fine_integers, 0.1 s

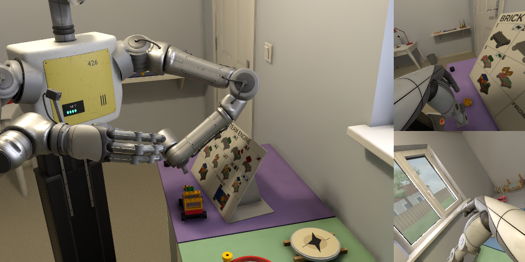R 636 -121 555, 22 94 -25, 97 -18 17, 104, tips 9 -10 133, 25 112 135, 7 113 135, -11 113 131. L 180 341 122, 14 36 -92, 94 -35 1, 18, tips 16 -27 122, 18 -75 123, 7 -47 80, -11 -43 71. Base. Camera 1247 -518 879, -69 60 -40, 67 74 -4
63559,-12071,55527,-14959,-14191,-13314,10370,876,-995,13308,2490,11223,13492,653,11267,13535,-1139,11307,13135,17988,34124,12247,-23670,-16380,-4889,1776,1581,-2686,12191,1754,-7464,12349,671,-4701,8006,-1064,-4333,7110,0,0,0

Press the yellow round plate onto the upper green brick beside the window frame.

63571,-12055,55523,-14956,-14197,-13324,10370,877,-993,13308,2491,11222,13493,654,11266,13535,-1140,11305,13136,16117,35148,10899,-25164,-14610,-4905,1836,1556,-2639,12199,1753,-7486,12326,659,-4740,8003,-1106,-4333,7130,0,-3,2
